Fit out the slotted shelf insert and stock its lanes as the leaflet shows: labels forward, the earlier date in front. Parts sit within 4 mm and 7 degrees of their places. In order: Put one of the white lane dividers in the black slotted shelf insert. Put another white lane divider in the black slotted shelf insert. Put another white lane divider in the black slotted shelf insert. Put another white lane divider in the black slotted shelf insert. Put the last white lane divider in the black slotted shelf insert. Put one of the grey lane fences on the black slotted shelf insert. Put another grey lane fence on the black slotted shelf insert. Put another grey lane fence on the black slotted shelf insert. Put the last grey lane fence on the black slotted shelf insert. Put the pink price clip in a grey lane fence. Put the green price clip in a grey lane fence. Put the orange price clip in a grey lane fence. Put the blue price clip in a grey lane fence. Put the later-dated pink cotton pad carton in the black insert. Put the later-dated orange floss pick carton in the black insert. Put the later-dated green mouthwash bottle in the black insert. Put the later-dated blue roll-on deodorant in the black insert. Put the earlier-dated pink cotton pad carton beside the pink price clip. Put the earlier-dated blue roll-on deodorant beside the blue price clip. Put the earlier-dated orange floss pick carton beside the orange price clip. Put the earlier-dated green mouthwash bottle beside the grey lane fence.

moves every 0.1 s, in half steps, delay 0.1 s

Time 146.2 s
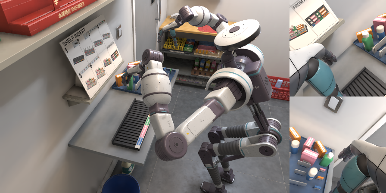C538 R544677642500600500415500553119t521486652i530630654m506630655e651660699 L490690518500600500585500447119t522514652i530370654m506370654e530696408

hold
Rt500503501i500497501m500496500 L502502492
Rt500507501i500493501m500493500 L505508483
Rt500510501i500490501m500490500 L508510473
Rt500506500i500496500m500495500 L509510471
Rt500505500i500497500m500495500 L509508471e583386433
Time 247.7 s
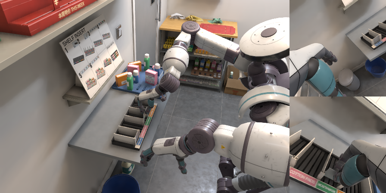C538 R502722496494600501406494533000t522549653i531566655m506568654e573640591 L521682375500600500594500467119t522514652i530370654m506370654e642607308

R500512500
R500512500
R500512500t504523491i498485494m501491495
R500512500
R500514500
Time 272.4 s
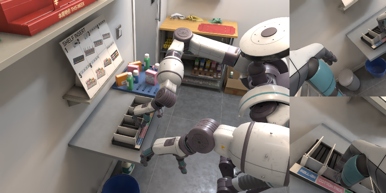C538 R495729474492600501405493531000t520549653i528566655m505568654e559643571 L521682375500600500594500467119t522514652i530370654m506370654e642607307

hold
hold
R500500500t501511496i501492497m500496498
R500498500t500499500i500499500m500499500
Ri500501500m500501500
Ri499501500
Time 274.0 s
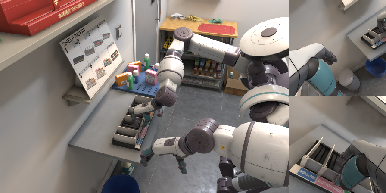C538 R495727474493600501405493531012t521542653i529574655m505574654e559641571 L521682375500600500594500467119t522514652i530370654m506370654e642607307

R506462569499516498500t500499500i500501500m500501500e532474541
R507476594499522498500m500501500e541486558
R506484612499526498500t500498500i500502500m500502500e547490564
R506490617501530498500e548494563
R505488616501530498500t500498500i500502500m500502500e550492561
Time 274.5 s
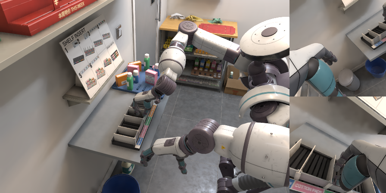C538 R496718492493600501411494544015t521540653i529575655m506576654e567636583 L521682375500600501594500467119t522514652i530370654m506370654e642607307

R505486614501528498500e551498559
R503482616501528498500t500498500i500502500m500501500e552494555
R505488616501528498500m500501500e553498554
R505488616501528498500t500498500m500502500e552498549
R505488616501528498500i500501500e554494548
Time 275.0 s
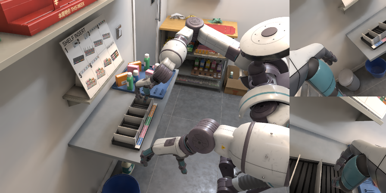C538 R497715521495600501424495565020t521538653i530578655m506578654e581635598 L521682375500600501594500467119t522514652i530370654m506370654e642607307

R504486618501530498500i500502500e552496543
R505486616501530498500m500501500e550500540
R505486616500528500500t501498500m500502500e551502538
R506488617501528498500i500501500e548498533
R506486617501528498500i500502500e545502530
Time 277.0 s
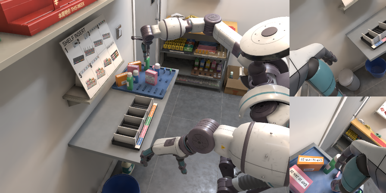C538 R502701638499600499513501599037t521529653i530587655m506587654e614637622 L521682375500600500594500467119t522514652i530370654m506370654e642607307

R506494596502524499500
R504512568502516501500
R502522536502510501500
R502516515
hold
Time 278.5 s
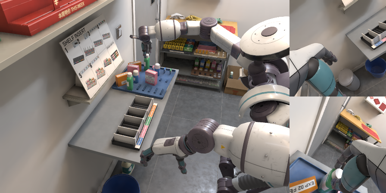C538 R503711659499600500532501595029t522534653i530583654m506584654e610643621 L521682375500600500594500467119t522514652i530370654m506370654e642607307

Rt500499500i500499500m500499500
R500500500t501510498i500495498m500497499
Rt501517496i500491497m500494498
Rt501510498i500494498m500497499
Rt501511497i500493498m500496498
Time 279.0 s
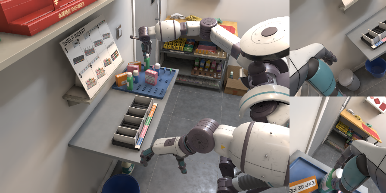C538 R503712659499600500532501595025t522535653i530579654m506582654e610643621 L521682375500600500594500467119t522514652i530370654m506370654e642607307

R500484500t501514496i500491497m500495498
R500460500
R499440498500494500500t501516496i499489497m501493498
R500434492500482500500t501516496e520466504
R502446488500470500500t501519495i499488497
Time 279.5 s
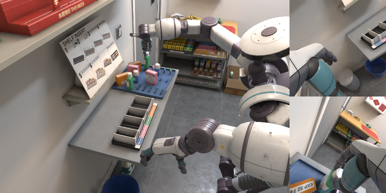C538 R503706659499600500531501595024t522536652i530579654m505582654e610641621 L521682375500600500594500467119t522514652i530370654m506370654e642607307

R502462488500462500500t502521494i499487496m501492497
R500476485500460500500
R498480485500460500500
R497480482500460500500
R498480480500458500500e542492513
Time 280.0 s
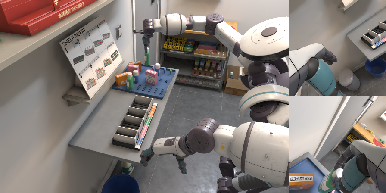C538 R503696655499600500501500600024t522536653i530578654m506582654e620637624 L521681375500600501594500467119t522514652i530370654m506370654e642607307

R498478479499458502500
R500478479499460502500
R501480482498460499500
R501480484498460499500
R499482483499460502500
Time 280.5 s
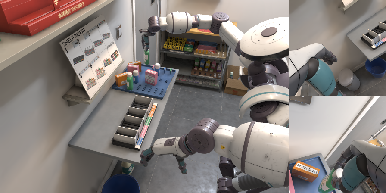C538 R503692650499600501466499594024t522536653i530578654m506582654e629636627 L521681375500600501594500467119t522514652i530370654m506370654e642607307

R499482483499460502500e537502509
R501484482499458502500e533498508
R501484484498460499500
R503490484498460499500
R500492485498460499500
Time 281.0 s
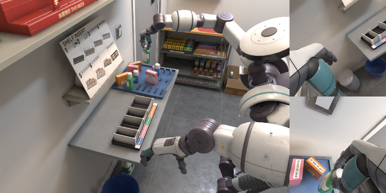C538 R503688646499600501435499576024t522536653i530578654m506582654e637637630 L521681375500600501594500467119t522514652i530370654m506370654e642607307

R500496487499458502500
R500496487499460502500
R502500488499460502500
R502500488498460499500
R501500490498460499500e508506502
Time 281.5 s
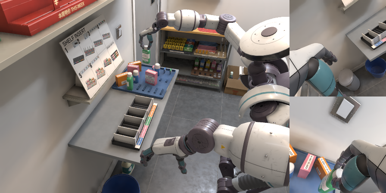C538 R503687643499600501413499549024t522536653i530578654m506582654e642640631 L521681375500600500594500467119t522514652i530370654m506370654e642607307

R498500491498460499500e504506501
R498498491499460502500e504506501
R498500491498458501500e498510501
R497498491498458499500e490506499
R496498493498460499500
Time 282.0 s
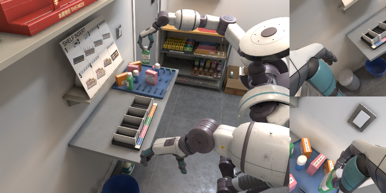C538 R503687640499600500401499515024t522536653i530578654m506581654e643642632 L521681375500600500594500467119t522514652i530370654m506370654e642607307

R496514493500462500500
R496532493499464502500
R495554494498470499500
R497568497498482499500
R498570499e497522503
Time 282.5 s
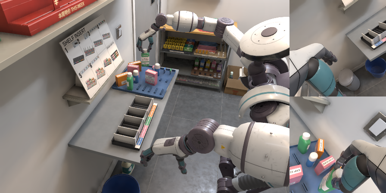C538 R502693638499600500401499483024t522536653i530578654m506582654e639646631 L521682375500600500594500467119t522514652i530370654m506370654e642607307

R501562498e506514502
R502540499
R502518499
R500502500
hold
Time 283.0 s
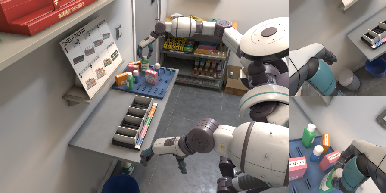C538 R502706638499600499402499480024t522536653i530578654m506581654e639650632 L521682375500600500594500467119t522514652i530370654m506370654e642607307

hold
R501512498502498501500
R499524496502496501500
R499530498500496500500
R498522499t501515496i500490497m500493497
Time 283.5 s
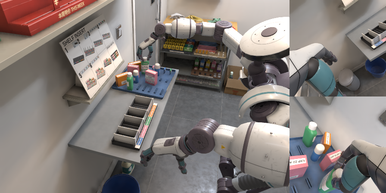C538 R501709638499600500402499478024t522536653i530578654m506581654e639651632 L521682375500600500594500467119t522514652i530370654m506370654e642607307

R500514500t500505499i500497499m500498499
R501506498t500499500i500501500m500501500
R502504499
Rt500499500i500501500m500501500
hold
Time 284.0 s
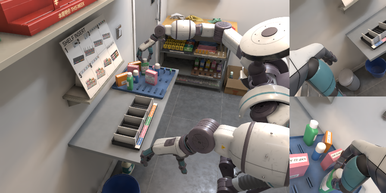C538 R501712638499600500402499478027t521534653i530580654m506583655e638653632 L521682375500600500594500467119t522514652i530370654m506370654e642607307

Rt500497500i500503500m500503500
Rt500494500i500506500m501505500
Rt500495500
Ri500504500m500502500
R500486500
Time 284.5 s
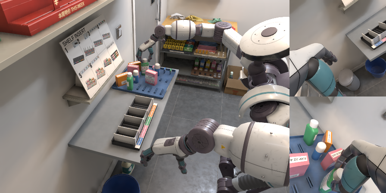C538 R501712638499600500402499478038t521529653i530586654m506588655e639653632 L521682375500600500594500467119t522514652i530370654m506370654e642607307

R500464500
R506448500500502500500t500500501m500499500
R521446500500506500500e526478504
R547460504499514502500t500503500i500497500m500496500e557482505
R575482506499522504500t501507499i499496500m500497500
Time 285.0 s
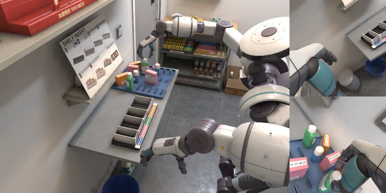C538 R504703638499600500402499481038t521529654i530587654m506588655e641650632 L521682375500600500594500467119t522514652i530370654m506370654e642607307

R581510514499530504500t500503500i499500500
R565524526499536504500t500503500i500498500m500497500
R536538538499538504500t500503500i500496500m500495500
R513550546501540504500
R499558546501540504500t500504500i500496500m500496500
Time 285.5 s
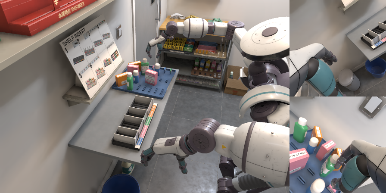C538 R519707644495600500401495509027t522535653i530582654m506581655e660652634 L521681375500600501594500467119t522514652i530370654m506370654e642607307

R495564544501538504500t500502500i500499500m500499500
R496566534501528502500t500508498i500495499m500497499e496506501
R498564520501516502500t499501500i500498500m500498500
R498546508t500504499i500497499m500498499
R499522502502502501500t501511497i500493498m500496498
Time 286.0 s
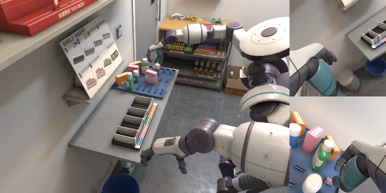C538 R518722652493600501406493533017t522540652i530577654m506577654e660654634 L521681375500600500594500467119t522514652i530370654m506370654e642607307

Rt500499500i500501500m500499500
Rt500504499i500497500m500498500
Rt499493503i500504502m500502502
R500506500t500501500i500499500m501500500
R500524500t500495502i500503501m500502501
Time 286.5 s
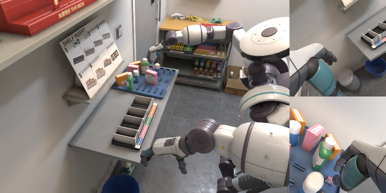C538 R518723652492600502406492533013t522542653i530575654m506576654e660655635 L521681375500600500594500467119t522514652i530370654m506370654e642607307

R500542500m500501500
R500548500t500496501
R500542500500502500500t500502500i500498500m500498500
R501532498t500506500i500495500m500495500
R501520498500500500500i500494500
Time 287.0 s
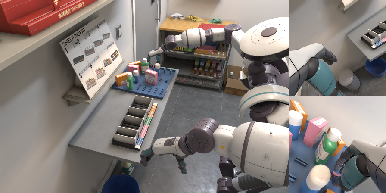C538 R518733652493600502406492534015t522541654i530576655m506576655e659657635 L521682375500600500594500467119t522514652i530370654m506370654e642607307

R500510500t500506500i500494500m500495500
Rt500505500i500494500m500495500
Rt500501500i500498500m500499500
Rt501510496i500493497m500498498
Rt502519493i500489495m500495497
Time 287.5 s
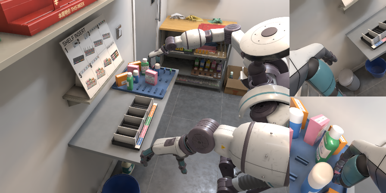C538 R518735652493600502406492533006t522544654i530571655m506571655e658658635 L521682375500600500594500467119t522514652i530370654m506370654e642607307

Rt503525490i499485493m500493496
Ri499485494
R500486500m500493497
R500464500e502486501
R500438500m501493497e506480500
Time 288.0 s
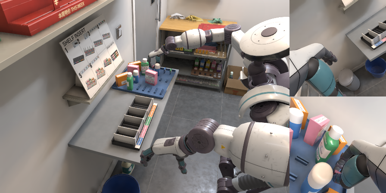C538 R518733652493600502406492533003t522547653i529570654m505571654e659658635 L521682375500600500594500467119t522514652i530370654m506370654e642607307

R500422500e513480500
R501412498e508478500
R500406494
R494410473
R492426443
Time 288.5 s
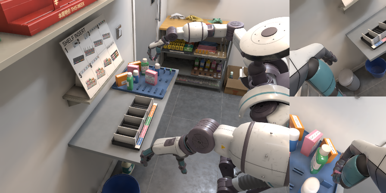C538 R518713652492600502406492534003t522547653i529570655m506571654e661653634 L521681375500600500594500467119t522514652i530370654m506370654e642607307

R487454412
R482478394500498500500
R481502383e480490498
R481508383e473486498
R483508384499498498500
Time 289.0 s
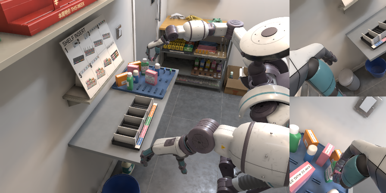C538 R515705628492600502406492533003t522547653i529570655m506571654e659651634 L521682375500600500594500467119t522514652i530370654m506370654e642607307

R483508384
R482508382
R481508383e449490495
R481510383e442484491
R481508383498498499500e436484489
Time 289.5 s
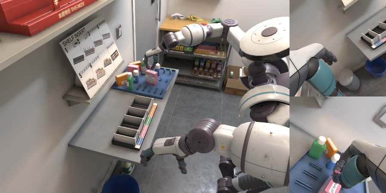C538 R511707598493600501406493532003t522547653i529570655m506571654e649649633 L521681375500600500594500467119t522514652i530370654m506370654e642607307

R485512383e436494489
R482502382e429488485
R485512383500498500500e424492481
R483508384e418488475
R483508384e416488473
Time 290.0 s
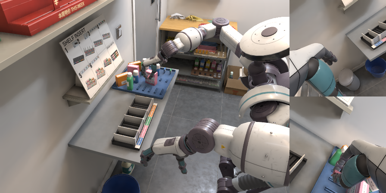C538 R507709569493600501405493531003t522547653i529570655m506571654e632645630 L521682375500600500594500467119t522514652i530370654m506370654e642607307

R483508382e410490466
R483510382e407492461
R483508382500498500500e406494457
R483510382e408492453
R483508382e404492444
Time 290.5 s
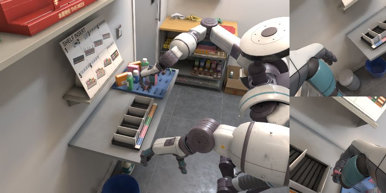C538 R503711539493600501405493530003t522547653i529570655m506571654e609643621 L521681375500600500594500467119t522514652i530370654m506370654e642607307

R485510385500498500500e407494441
R485506385e408500437
R485506383e410498431
R486510381498498499500e411500423
R485510383e414500418
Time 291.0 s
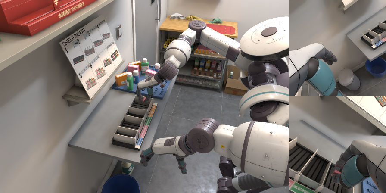C538 R500713510493600500405493529003t522547653i529570655m506571654e586642605 L521681375500600500594500467119t522514652i530370654m506370654e642607307

R483508384500498500500e417500414
R485508383e422506412
R487508383e426506407
R490514403e441510419
R492530435e460520446
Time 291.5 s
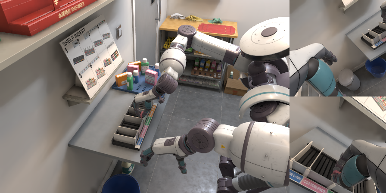C538 R497715480493600500404494529003t522547653i529570655m506571654e566642583 L521681375500600500594500467119t522514652i530370654m506370654e642607307

R495530469e480516471
R498514491e493508489
hold
hold
hold
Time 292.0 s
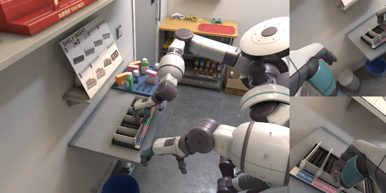C538 R496720474493600500404494529003t522547653i529570655m506571654e561645575 L521682375500600500594500467119t522514652i530370654m506370654e642607307

hold
hold
R500504500500498500500
R501508498
R499512498500498500500
R499512498
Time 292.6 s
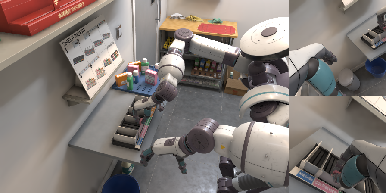C538 R496721474493600500404494528003t522547653i529570655m506571654e561645575 L521681375500600500594500467119t522514652i530370654m506370654e642607307

R500512500
R500512500
R498510501
R498510501
R498512501
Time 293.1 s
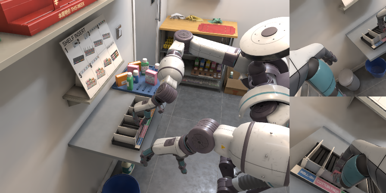C538 R496724474493600500404494527003t522547653i529570655m506571654e560648575 L521682375500600500594500467119t522514652i530370654m506370654e642607307

R500514500
R500514500
R500512500
R500512500
R500512500
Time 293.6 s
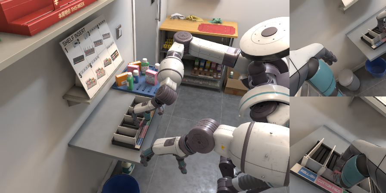C538 R496727474493600500404494527003t522547653i529570655m506571654e560650575 L521682375500600500594500467119t522514652i530370654m506370654e642607307

R500512500e497500495
hold
Rt502522492i500484494m500492497
hold
hold
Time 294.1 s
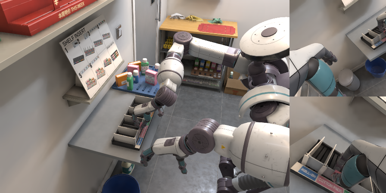C538 R496728474493600500404493527003t522547653i530570655m506571654e560650575 L521681375500600500594500467119t522514652i530370654m506370654e642607307

Rt502515495i499489496m500495498
R500500500t500504499i500498499m500499499
Rt500499500i500501500m500501500
hold
Ri500501500m500501500
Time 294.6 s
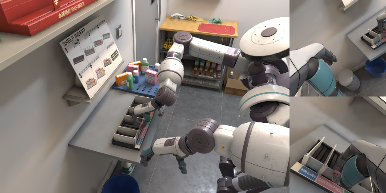C538 R496728474493600500404493527007t521545653i530572655m506572654e560650575 L521682375500600500594500467119t522514652i530370654m506370654e642607307

Rt500500499m500501500
Rt500497500i500504500m500504500
Rt500493500i500506500m500506500
Rt500494500i500505500
Rt500497500i500502500m500501500
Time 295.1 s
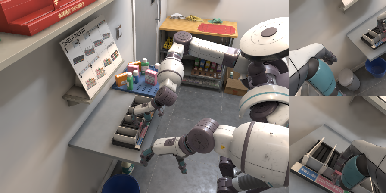C538 R496728474493600500404494527016t521540653i530577655m506577654e560650575 L521682375500600500594500467119t522514652i530370654m506370654e642607307

R500488500
R500468500
R504456514
R516460543e528472538
R529474571e546474562
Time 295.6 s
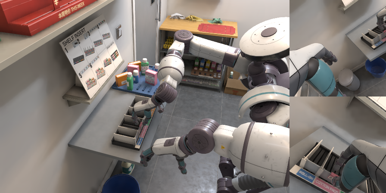C538 R496722476493600500404493527019t521539653i530578655m506577654e561648576 L521682375500600501594500467119t522514652i530370654m506370654e642607307

R536488595500502500500e561486581
R539498606500502500500e570498586
R542504611500502500500e581500591
R542502609502502501500e586500589 Le500502500
R542502609e590504584
